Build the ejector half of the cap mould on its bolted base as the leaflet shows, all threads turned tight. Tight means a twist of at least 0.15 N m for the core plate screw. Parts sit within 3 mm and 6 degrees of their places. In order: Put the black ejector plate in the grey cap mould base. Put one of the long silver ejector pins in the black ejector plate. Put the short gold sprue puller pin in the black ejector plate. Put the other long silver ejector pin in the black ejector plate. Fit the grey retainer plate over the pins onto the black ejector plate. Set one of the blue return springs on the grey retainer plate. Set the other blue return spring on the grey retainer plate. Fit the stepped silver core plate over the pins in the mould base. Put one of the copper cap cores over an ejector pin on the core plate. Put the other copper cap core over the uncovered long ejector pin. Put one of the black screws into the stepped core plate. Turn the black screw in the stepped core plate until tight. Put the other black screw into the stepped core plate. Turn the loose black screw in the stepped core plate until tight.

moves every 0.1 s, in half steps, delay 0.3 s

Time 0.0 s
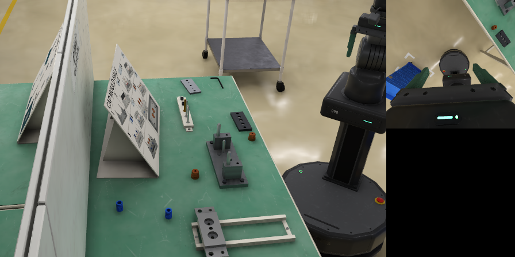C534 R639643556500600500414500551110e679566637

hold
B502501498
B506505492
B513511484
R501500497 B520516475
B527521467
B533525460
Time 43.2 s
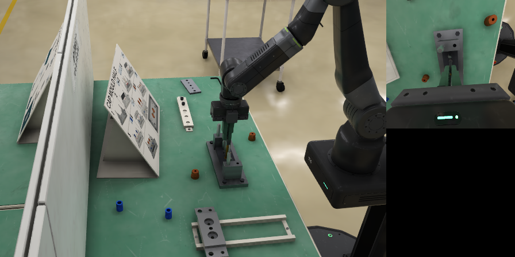C534 R536709541500600499599500516005e592577529

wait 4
R501500502
hold
hold
hold
R500500500
R500502500
R501504502
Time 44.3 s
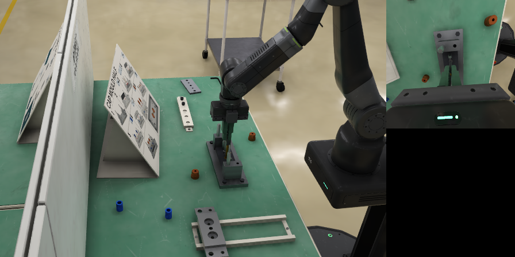C534 R536709541500600499599500516005e592578529

R503508501
R503510501
R502498499
hold
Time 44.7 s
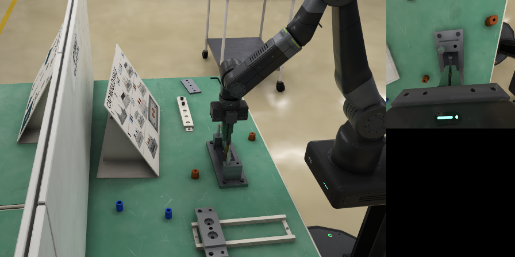C534 R536710541500600500599500516005e591578529

hold
hold
hold
hold
hold
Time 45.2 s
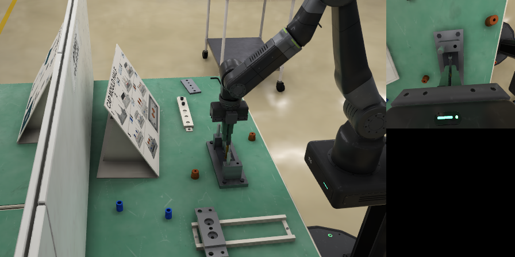C534 R536710541500600500599500516005e591578529

hold
R502496499
R502498499
R503504501
R503510501
R502498499
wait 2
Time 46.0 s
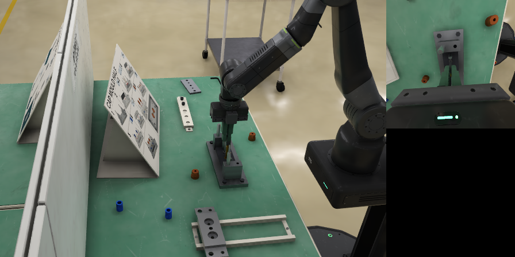C534 R536710541500600499599500516005e591578529

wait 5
R503496501
R503498501
R503504501
R502510499
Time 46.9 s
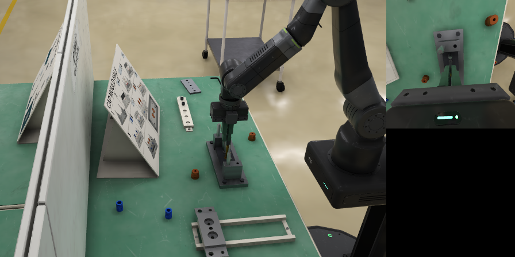C534 R536710541500600500599500516005e591578529

R500512500
R500514500
R500500500
hold
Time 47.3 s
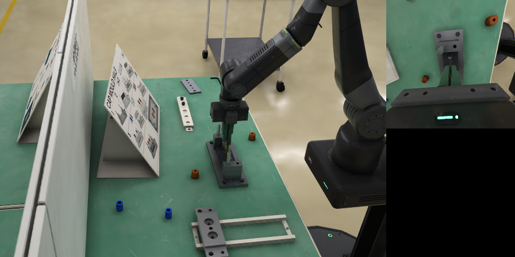C534 R536710541500600500599500516005e591578529

hold
hold
hold
hold
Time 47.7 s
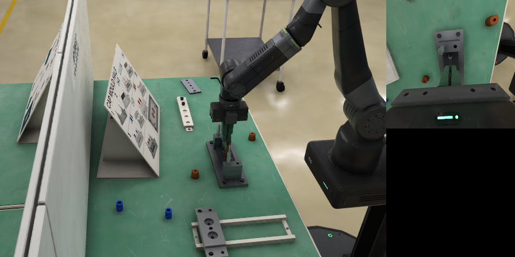C534 R536710541500600499599500516005e591578529

hold
R504498500
R504496500
R502498499
R502504499
R502510499
R502512499
hold
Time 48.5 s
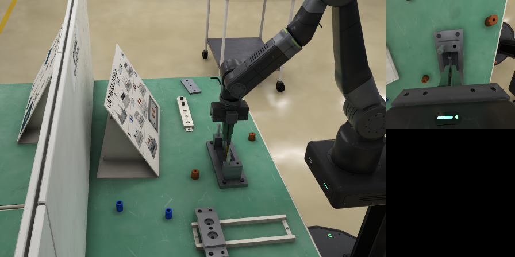C534 R536710541500600500599500516005e591578529

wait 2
R503508501
R501504502
R500500500
R500498500
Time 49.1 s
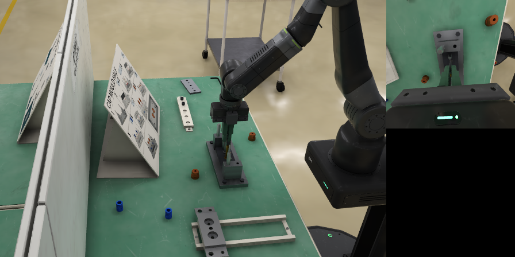C534 R536710541500600500599500516005e591578529

hold
R503502501
R503508501
R502510499
R502512499
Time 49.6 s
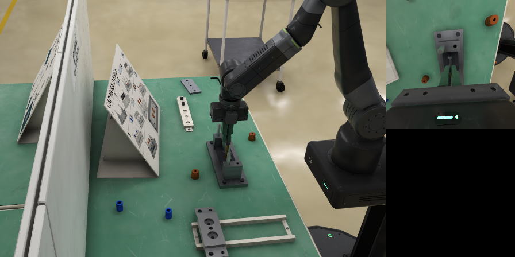C534 R536710541500600500599500516005e591578529

hold
hold
R503510501
R503506501
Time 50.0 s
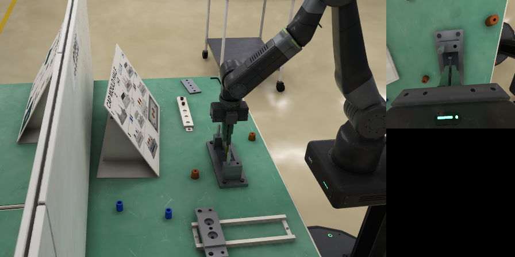C534 R536710541500600500599500516005e591578529

R502502499
R502498499
hold
R502500499
R502506499
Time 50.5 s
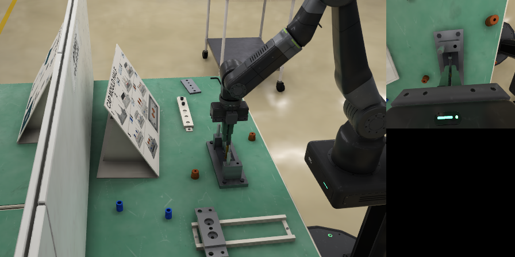C534 R536710541500600500599500516005e591578529

R502510499
R502512499
hold
hold
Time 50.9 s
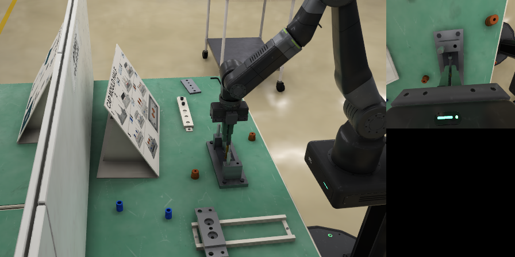C534 R536710541500600500599500516005e591578529

hold
R503506501
R503502501
R503498501
hold
R502500499
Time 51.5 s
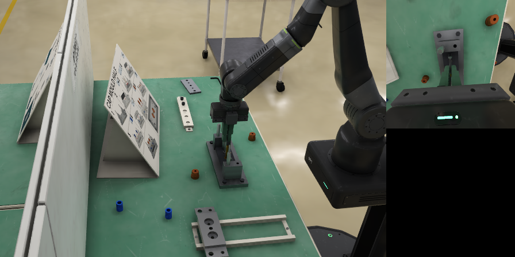C534 R536710541500600500599500516005e591578529

R502506499
R502508499
R502512499
hold
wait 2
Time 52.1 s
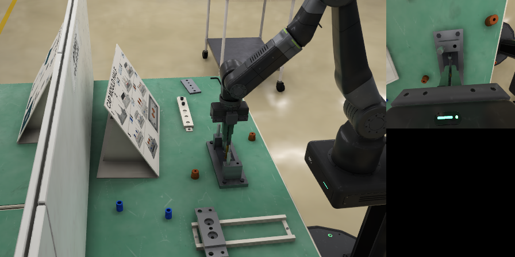C534 R536710541500600500599500516005e591578529

R502508499
R502504499
R502500499
R502498499497500499500
hold
R502502499
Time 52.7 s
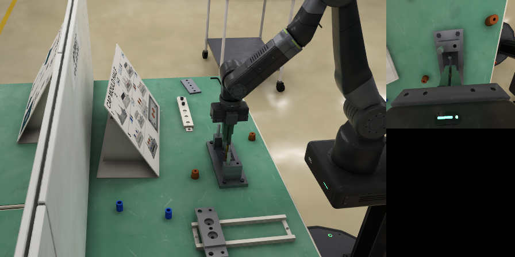C534 R536710541500600500599500516005e591578529

R502508499
R502510499
hold
hold
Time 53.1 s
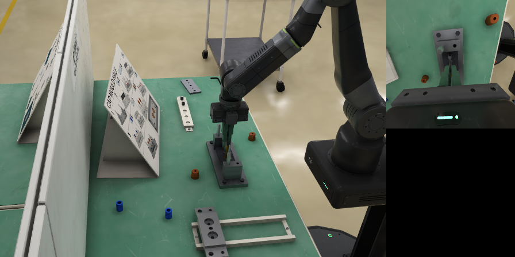C534 R536711541500600499599500516005e591578529

R502498499
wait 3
R501500502500500500511
hold
hold
R502500499
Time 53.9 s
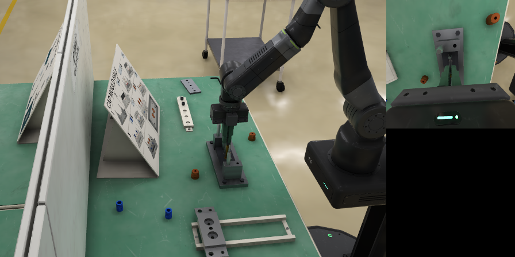C534 R536712541500600499599500516005e590579529

hold
R502498499
hold
hold
R502496499
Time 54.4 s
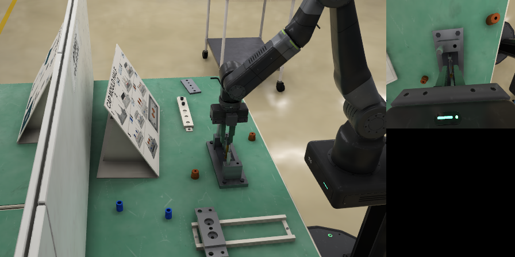C534 R536712541501600499599500516016e590579529

R502482499
R500464504
R494448527
R490442555500498500540
R483464584500496500540
R478492602500496500540
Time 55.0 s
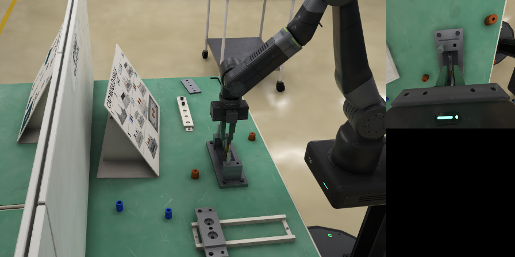C534 R536708541500600499599500516016e593577530

R475512610502494499540
R475518610503494501540
R475520610503494501529
R477520609
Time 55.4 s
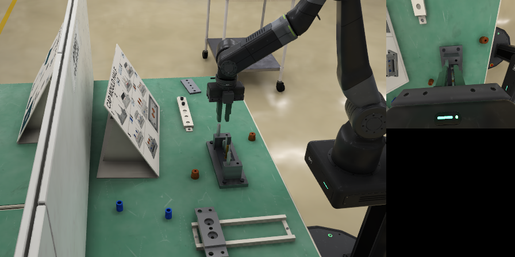C534 R532701557500600498598500518017e594576537

R476522607500496500500
R476522607501494502500
R476522607503494501500
R478520606503494501500
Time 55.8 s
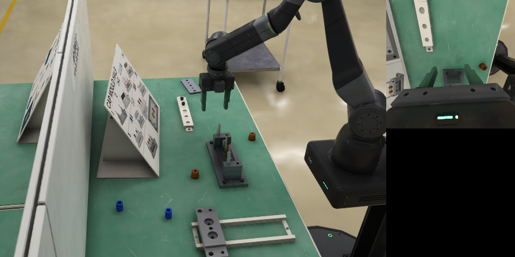C534 R527705581500600499598500522068e585582548

R476520607
R477520609500496500500
R476520607502494499500
R478520606503494501500
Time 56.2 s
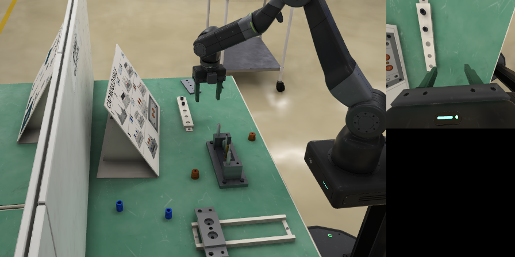C534 R521710604500600499596500526068e577591561

R478520606501496502500
R476520607501496502500
R476520607503494501500
R477520605503494501500
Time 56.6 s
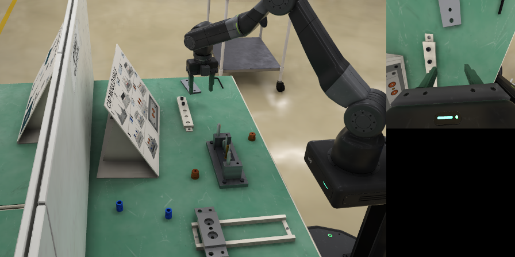C534 R516714627501600499595500530068e571603575

R479522595
R483526580501498502500
R488526551
R494522527500498500500
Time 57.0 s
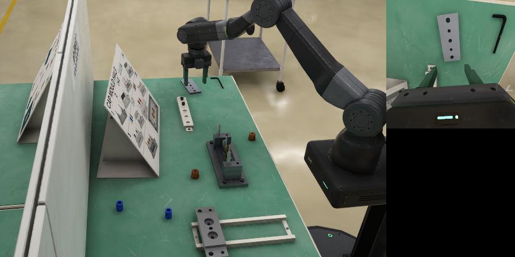C534 R511719651500600500594500534068e566619589

R498512510
hold
R504498498503500501500
hold
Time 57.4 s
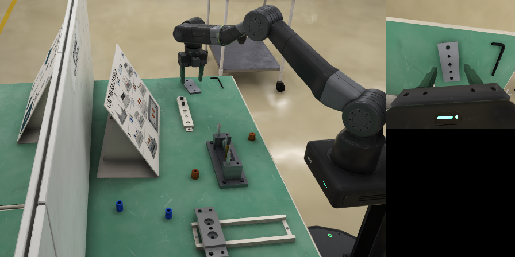C534 R507725663500600499594500535068e563632596

hold
hold
hold
R501496497
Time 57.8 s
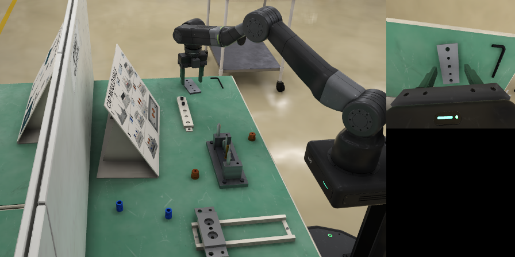C534 R508725663500600500594500535068e563633597

hold
hold
R502496499
hold
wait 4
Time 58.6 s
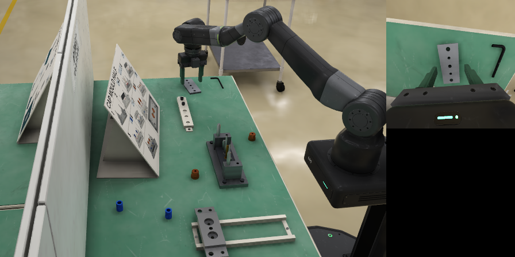C534 R507725663500600500594500535068e563633596

R501506497
R499512498
R499516498
R501514497
R501514497
R502512499
hold
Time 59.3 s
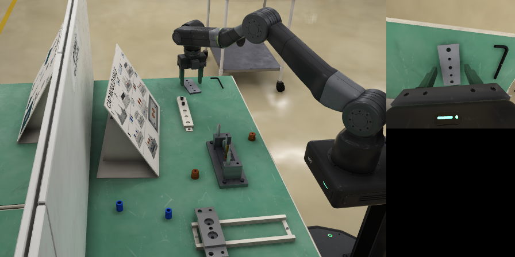C534 R507727663500600500594500535068e562634597

hold
R504496498500500500460
R501498497500500500460
R502498499500500500460
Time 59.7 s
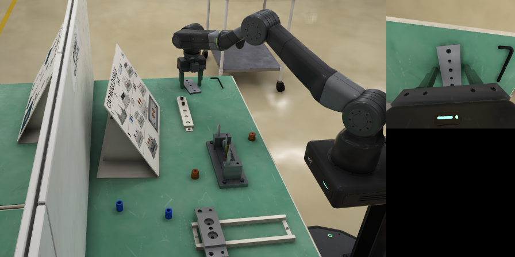C534 R507730663500600500594500535068e562636597

R502498499500500500460
R504498498500500500490
R504498498500500500490
R504498498500500500490
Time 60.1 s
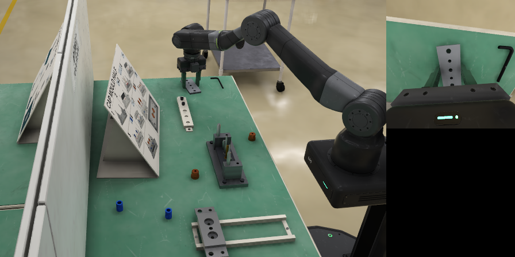C534 R507730663500600500594500535050e562636597

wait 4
R502480495
R504462485
R512448458501502502500
R519446426
R523452404500504500500
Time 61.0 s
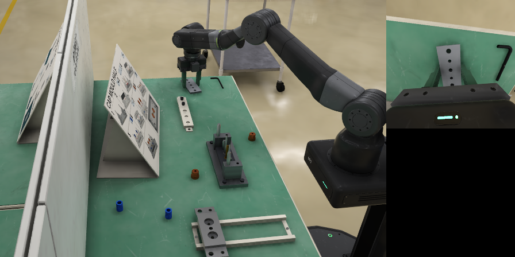C534 R507728663500600500594500535050e562635597

R524464397
R526470396500504500500
R528470396500506500500
R528468396
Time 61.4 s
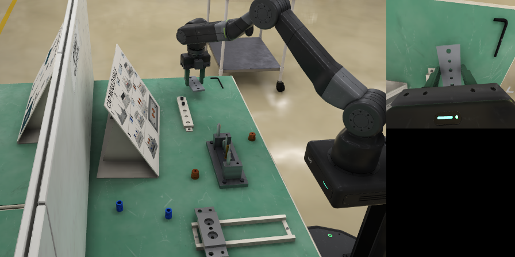C534 R511719647500600500594500533050e566618588

R527470394497504499500
R527470394497506499500
R527470394
R526468396500504500500
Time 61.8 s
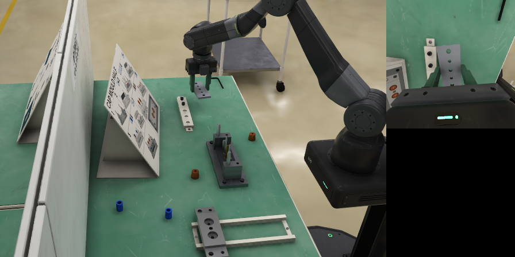C534 R515714628500600501595500530050e571602575

R526468396500504500500
R526470396500506500500
R527470394
R527470394498504501500
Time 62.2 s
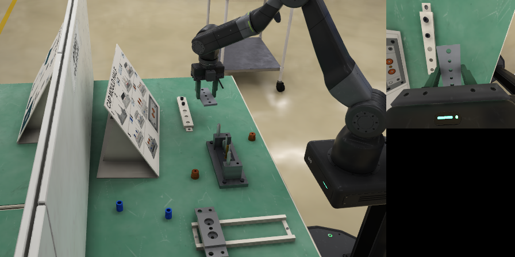C534 R521708602500600500596500526050e577591561

R527470394498506501500
R526474396
R525478395499504498500
R526482392499504498500
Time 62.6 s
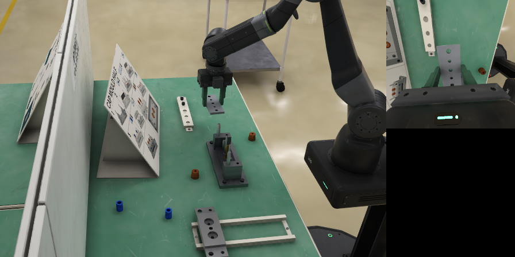C534 R527702580500600500597500523050e586582548

R528484391500506500500
R529484393
R526488396498504501500
R521510414498504501500
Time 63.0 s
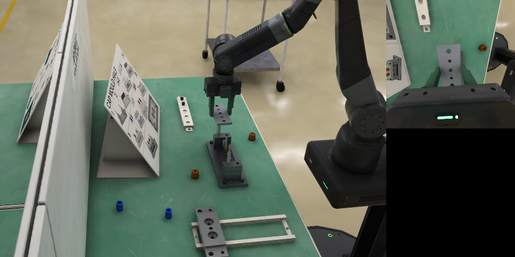C534 R532698557500600500598500520050e594576537

R514532439
R508538468
R504530489
R502514499
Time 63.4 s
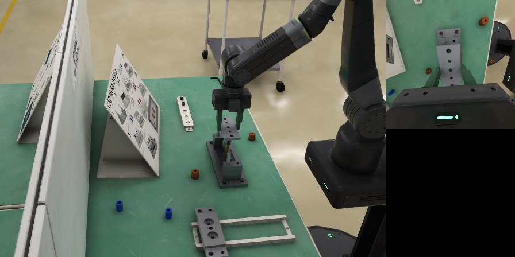C534 R537699538500600500599500516050e601574529

hold
hold
hold
hold
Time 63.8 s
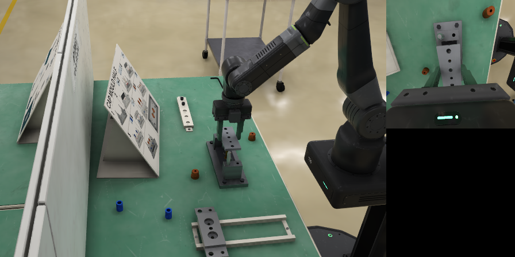C534 R537705535500600500599500516050e597575527

R500498500
R501498502
hold
hold
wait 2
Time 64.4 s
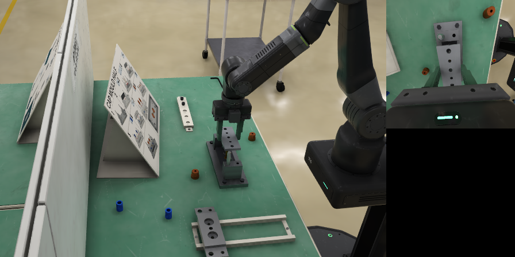C534 R537705535500600500599500517050e597576527

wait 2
R502498499500502500500
hold
R502502499
R502504499
R503506501
R503508501
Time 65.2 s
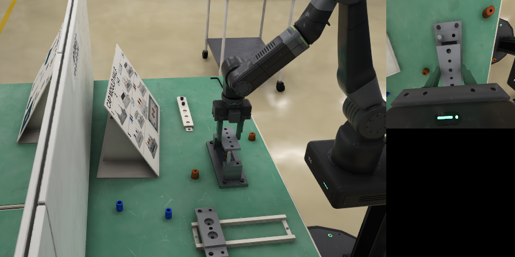C534 R537705535500600500599500516050e596576527

R503508501
R502508499
R502508499
R502508499
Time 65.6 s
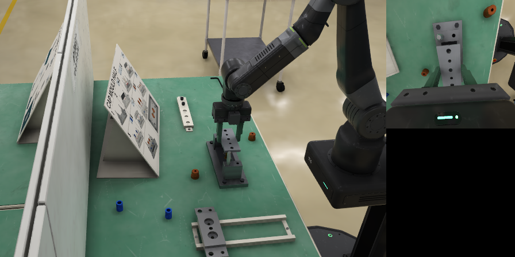C534 R537707535500600500599500516050e595576527

R503506501
R503506501
R500508500
R500508500
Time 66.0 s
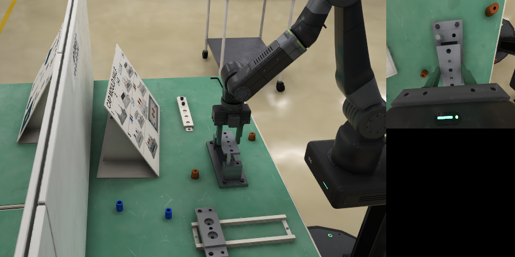C534 R537709535500600500599500516050e593577527

R502508499
R503506501
R502506499
R502506499
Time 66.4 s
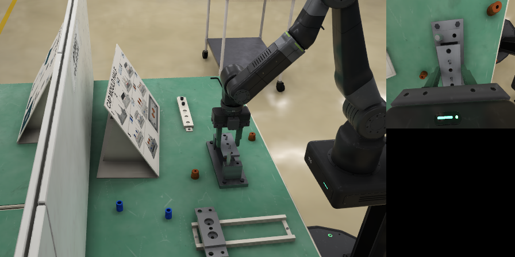C534 R537712535500600500599500516050e591578526

R502508499
R503508501
R503508501
R503508501
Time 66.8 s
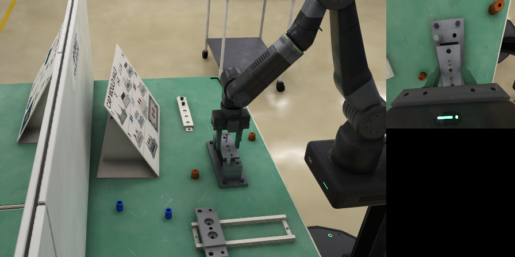C534 R537714535500600500599500516050e589579526

R502506499
R502506499
R502508499
R503508501
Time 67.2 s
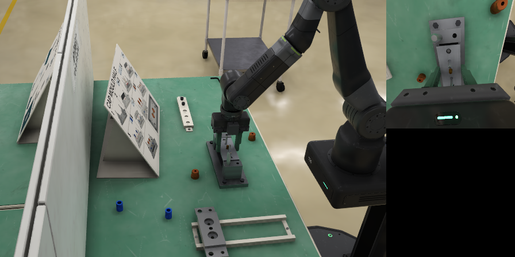C534 R537716535500600500599500516050e587580526

R503508501
R502506499
R502506499
R502506499
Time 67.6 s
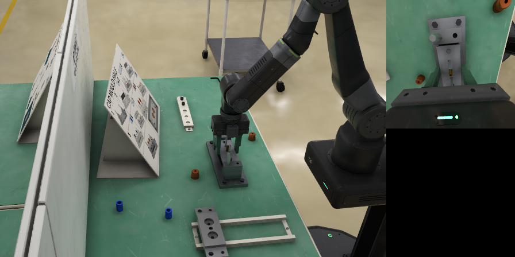C534 R537719535500600500599500516050e585581526

R502508499
R503508501
R503508501
R502508499
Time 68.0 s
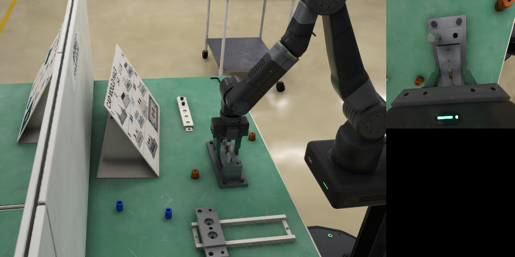C534 R537721535500600500599500516050e583582525

R502504499
R502500499
hold
hold
